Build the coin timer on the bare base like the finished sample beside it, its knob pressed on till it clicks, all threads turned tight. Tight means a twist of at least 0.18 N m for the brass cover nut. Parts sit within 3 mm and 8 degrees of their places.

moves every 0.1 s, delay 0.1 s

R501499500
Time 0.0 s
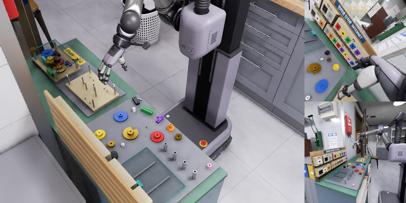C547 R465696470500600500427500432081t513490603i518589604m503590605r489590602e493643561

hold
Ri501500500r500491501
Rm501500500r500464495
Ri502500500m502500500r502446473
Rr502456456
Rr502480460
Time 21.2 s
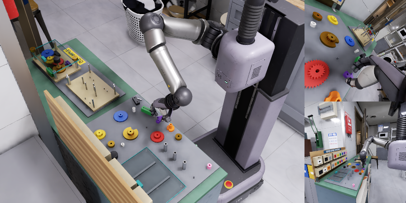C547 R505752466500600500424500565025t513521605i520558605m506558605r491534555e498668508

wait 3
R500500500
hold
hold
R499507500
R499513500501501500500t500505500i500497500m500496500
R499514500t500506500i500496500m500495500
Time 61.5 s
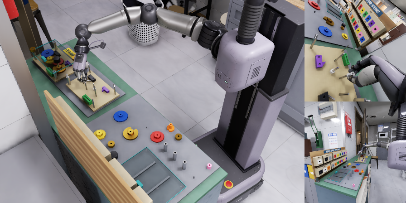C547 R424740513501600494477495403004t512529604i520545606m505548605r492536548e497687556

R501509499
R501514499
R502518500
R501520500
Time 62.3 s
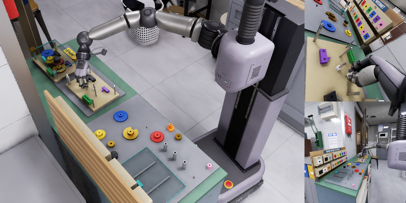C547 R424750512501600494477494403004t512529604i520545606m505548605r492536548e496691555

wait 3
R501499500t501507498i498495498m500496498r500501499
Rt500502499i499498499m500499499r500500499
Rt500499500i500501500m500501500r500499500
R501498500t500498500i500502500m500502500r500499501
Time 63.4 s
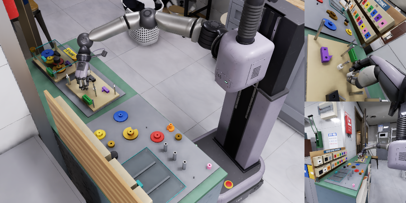C547 R424751512501600494477494403016t512524604i520551606m505553605r492535548e496691555

R511451493500499500500t500497501i500507500m500504500r500498505e507482514
R523451487501497500500r500499505e512481521
R538463478502495500500r500500503
R551478471502493501500
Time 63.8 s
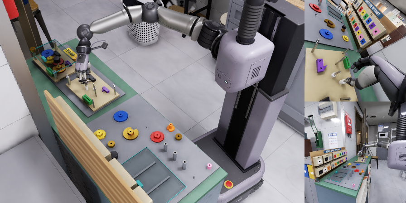C547 R427738510501600494479494402024t512521605i520558605m505557605r492533554e498687559

R559490466502492501500
R563496464502491501500
R564498463502491501500
R565499462502491500500
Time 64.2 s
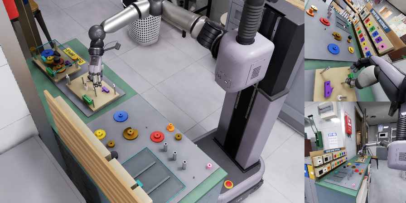C547 R445734500501600497487497401024t512521605i520558606m505557605r492534555e504684567

R565499462502491500500
R565500463501491500500
R565499463501491500500e501498501
R565500463501491500500
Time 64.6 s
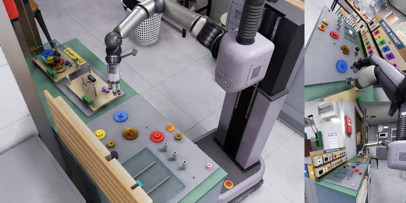C547 R465734488500600499497499400024t512521605i520558606m505557605r492534555e506682571

R564499463501491500500
R564499463500491500500
R564499463500491500500
R564500464500491500500
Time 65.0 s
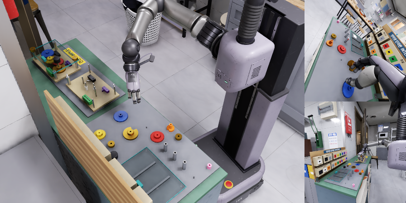C547 R485734476500600500506500400024t512521605i520558606m505557605r492534555e505680569

R564500464500491500500
R563502465500491500500e489478466
R559510467500492500500e488481461
R552520471500493499500
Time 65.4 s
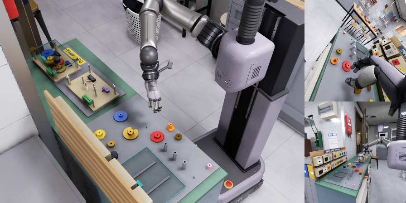C547 R504734464499600500516501401024t512521605i520558606m505557605r492534555e502673560

R539532478499495499500
R525538486499496499500
R514532493
R507521497
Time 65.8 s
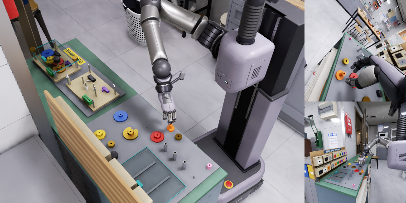C547 R516744458500600500521500402024t512521605i520558606m505557605r492534555e498669548

hold
hold
hold
hold
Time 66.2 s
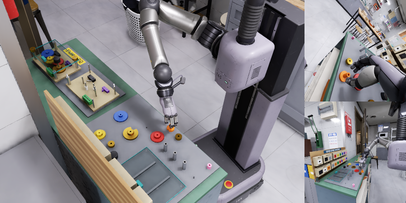C547 R517748457500600500522500402024t512521605i520558606m505557605r492534555e497670544

R500508499
R500515499t501506500i499495500m500496500
R500517499i499494500m500495500
R501513499t500506500i500494500m500495500
Rt500506500i500494500m500495500
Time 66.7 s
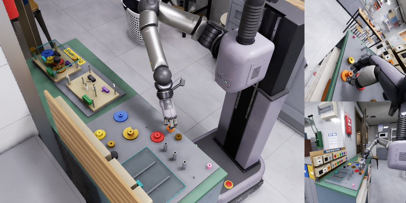C547 R517751457500600500522500402017t513525605i520555606m505555605r492534555e496671543

R501503500t500506500i500494500m500495500
Rt500506500i500494500m500495500
Rt500501500i500496500m500495500
Rt500505498i499497499m500499499
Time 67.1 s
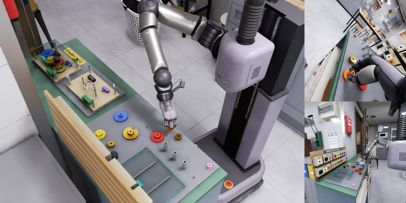C547 R517753457500600500522500402006t513530606i520548606m506549606r492534555e496672542

Rt501510496i499496498m500497498r500500498
Rt501514495i499495497
Rt501512496m499496498r500500497
R501497499
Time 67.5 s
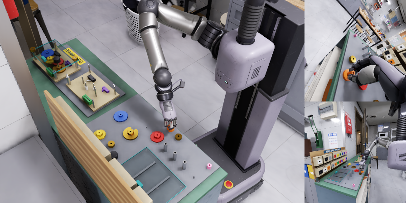C547 R517753457500600500522500402004t512532604i520548605m505549605r492534553e496672542

R501492499t501510497r500500498
R499476500500501500500r500500498e505492511
R497459502500502500500e510487520
R489448507500506501500t502510497m500495498r500500498e514488531
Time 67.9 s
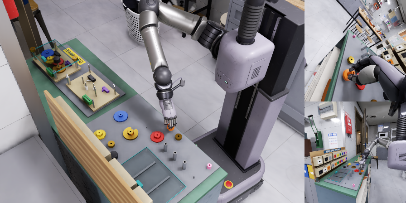C547 R516749457500600500522500402004t512532604i520548605m505549605r492534551e496671543

R480446514500510500500e517492539
R467455522500516500500r500501498e518501545
R457467528501520500500e517509546
R450481532501523500500e517515544
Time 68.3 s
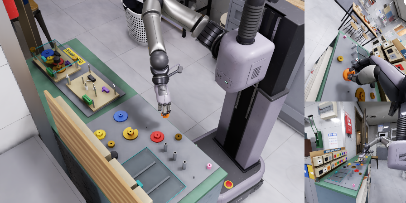C547 R509734462500600500510500400004t513532605i520548605m505549605r492535549e501668554

R447490535501525500500r500501499
R446496535500526500500
R445498535500526500500
R445500535500526500500
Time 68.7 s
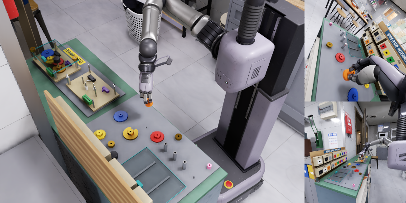C547 R493730473500600500483500401004t513532605i520548605m505549605r492536548e506673567

R445500536501526500500
R445500536501526500500
R445499536500526501500
R445500536500526501500
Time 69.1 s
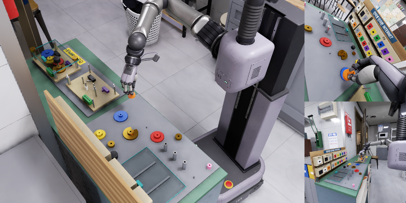C547 R475730485501600500456500410004t513532605i520548605m505549605r492536548e510679575

R445499536500526501500
R445500536501526500500
R445499535501526500500
R445499535501526501500e497499497
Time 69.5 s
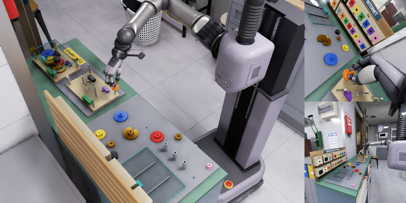C547 R457730497501600500432500426004t513532605i520548605m505549605r492536548e512682577

R445499535500526501500e495499495
R445499536500526501500
R445499536500526501500
R445499536501526501500
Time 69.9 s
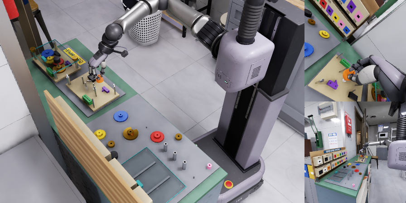C547 R440730508500600500414500448004t513532605i520548605m505549605r492536548e511682576

R446501534501525500500
R453512530500522500500
R463522524500518501500
R477522515t500510496i498494498r500501499
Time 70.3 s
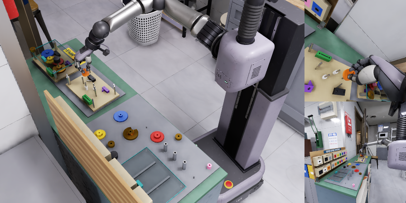C547 R423732519501600500404501472004t513532605i520548605m505549605r492536548e507678570

R488515507500506501500
R496507502
hold
hold
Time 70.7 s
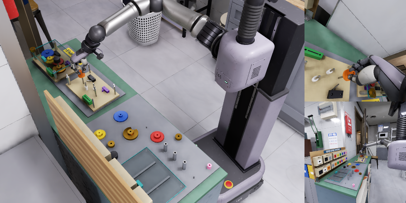C547 R419737522500600500402500480004t512532604i520548605m505549605r492537547e504678566

hold
hold
R502500500501499502500
R503501500501498504500
R503502499501498504500
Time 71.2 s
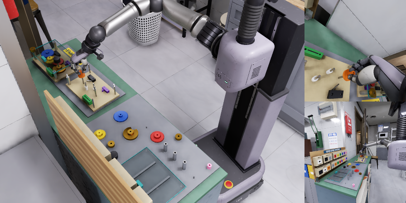C547 R419738522499600500402499479004t512532604i520548605m505549605r492537547e504678566

R502503499
R502504499
R501505499
R501509499
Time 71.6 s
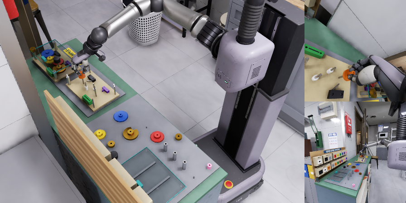C547 R419739522496600501403497478004t512532604i520548605m505549605r492537547e505679567

R501514499
R501518500
R501520500
R501520500
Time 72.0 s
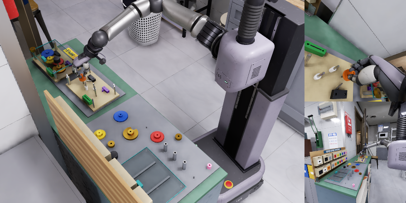C547 R419744522496600501403497478004t512532604i520548605m505549605r492537547e504679567

R501519499
R501515499
R501510499
hold
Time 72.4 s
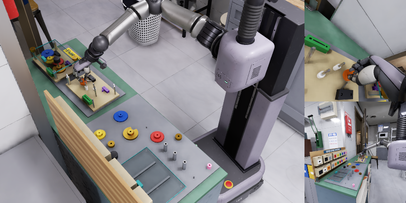C547 R419750522496600501403497478004t512532604i520548605m505549605r492537547e503681565

R501501500
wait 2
R501499500t501505499i499497499m500497499
Rt500499500i500499500m500499500
Rt500499500i500502500m500502500
Rt500498500i500503500m500503500
R501498499t500497500i500504500m500504500
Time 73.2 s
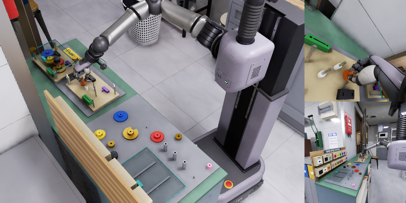C547 R419750522496600501403497478007t512530605i520549606m505549605r492537547e503681565

R501494499t500492500i500508500m500508500r500499502
R501479499r500498505e504498505
R503463497500501500500m500504500r500498505e506494507
R511454487500506500500t501497500r500498506e507489506
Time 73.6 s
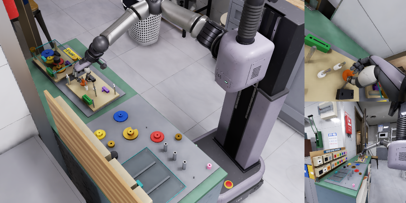C547 R419749522496600501403497478020t512524605i520556605m505557605r492536549e503681566

R520456475500511499500t501496500i500503500m501502500
R530469463500517499500t501494500i500505500m501505500r500500503
R537482454500521499500
R541492450500524499500t500496500i500503500r500500501
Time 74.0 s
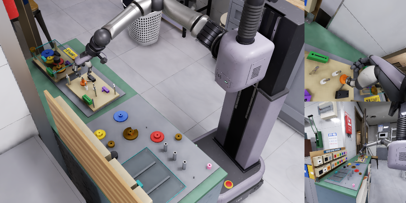C547 R426735514498600501401498490030t513518604i520561605m506561605r492534555e504674565

R543497448500525499500e490478466
R544499447499525499500
R544500447499525499500
R544499446499525500500
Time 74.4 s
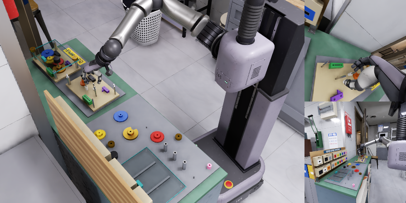C547 R437734500499600501401499513035t513516604i520563605m506563605r492534555e502669557

R544500446499525500500
R544500446499525500500e494488440
R545500447499526499500e496493439
R545499447500526499500e499497437
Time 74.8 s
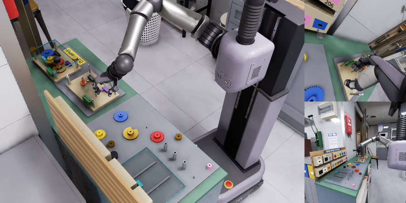C547 R450734483499600500408499540035t513516604i520563605m506563605r492534555e499663539

R545499447500525500500e502500436
R544502446500525500500
R543507448500524500500
R539517453500521500500
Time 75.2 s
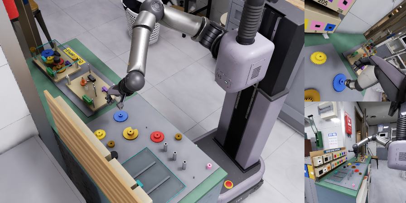C547 R464734466500600500423500564035t513516604i520563605m506563605r492534555e499662519

R534528461500518500500e507522450
R524538473500513500500e503527462
R515542483e500528473
R508534492500504500500
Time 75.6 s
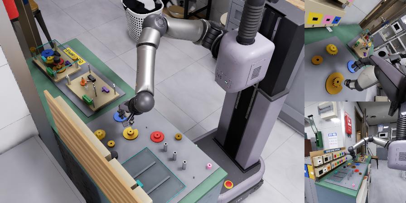C547 R474742452500600501438499579035t513516604i520563605m506563605r492534555e501668502

R504521496
hold
R501503500
hold
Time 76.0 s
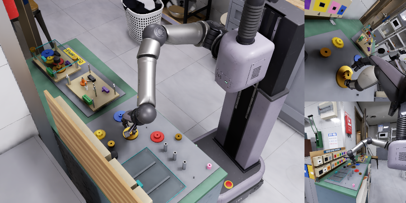C547 R476751450500600501441500581035t513516604i520563605m506563605r492534555e501673497

hold
hold
R501505500499500500500
R501510500t500505500i500495500m500496500
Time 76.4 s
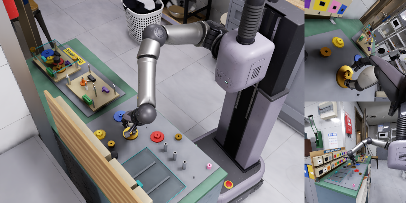C547 R476751450500600500441500581035t513516604i520563605m506563605r492534555e501673497

R501512500t500506500m500495500
R501510500t500506500i500494500m500495500
Rt500505500i500494500m500495500
Rt500504500i500494500m500495500
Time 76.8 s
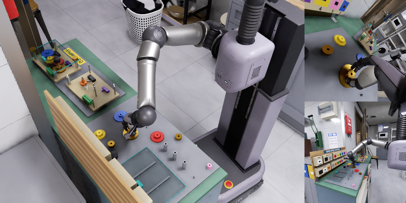C547 R476754450500600500441500581024t513521605i520557606m506558605r492534555e501675497

Rt500504500i500494500m500495500
Rt500499500m500499500
Rt500507498i499497499m499497499r500500499
Rt501515495i499494497m499494497r500500498
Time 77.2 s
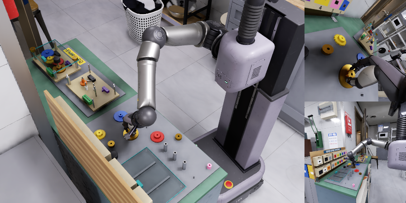C547 R476755450500600500441500581019t513522605i520553606m506555606r492534555e501675497

Rt502521493i499492497m499491496r500500497
Ri499491497
R500497500r500500498
R500492500i498490497r500500498
